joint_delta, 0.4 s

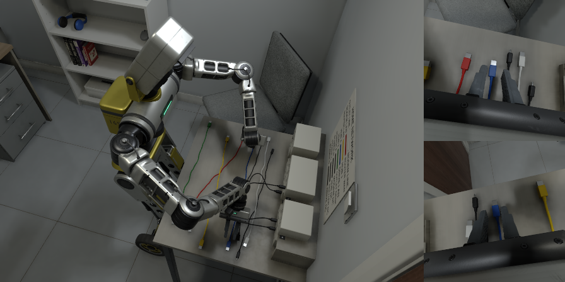R joints 79 29 -112 89 -118 98 -24, 446 -261 58, 3 -64 -77, -100 -4 0, 24. L joints 82 25 -117 90 -113 97 -20, 435 245 58, 2 64 -77, 100 -3 0, 27. Torso joints 422. Base. Camera 502 -746 1285, -17 59 -79, 96 29 1

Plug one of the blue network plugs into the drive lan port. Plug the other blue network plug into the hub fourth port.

R476494494461492477500500 L474495494461493479503500 B500500500
